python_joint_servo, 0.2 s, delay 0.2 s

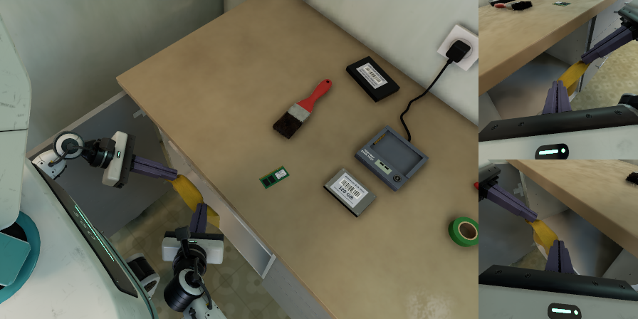R joints 29 34 -89 124 -15 -55 -121, 337 52 799, 57 58 -58, 71 -70 0, 2. L joints -35 3 16 130 -122 65 -61, 337 181 800, 60 -55 -58, -68 -74 0, 2. Torso joints 376. Camera 206 -214 1640, 32 33 -89, 75 -66 2
right.servo_j([0.500, 0.593, -1.559, 2.169, -0.256, -0.954, -2.121])
right.gripper.move(0.002)
left.servo_j([-0.613, 0.059, 0.287, 2.267, -2.130, 1.133, -1.069])
left.gripper.move(0.002)
torso.move(0.376)

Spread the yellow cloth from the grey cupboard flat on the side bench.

right.servo_j([0.490, 0.592, -1.560, 2.148, -0.270, -0.936, -2.114])
right.gripper.move(0.000)
left.servo_j([-0.614, 0.051, 0.284, 2.243, -2.127, 1.119, -1.095])
torso.move(0.398)
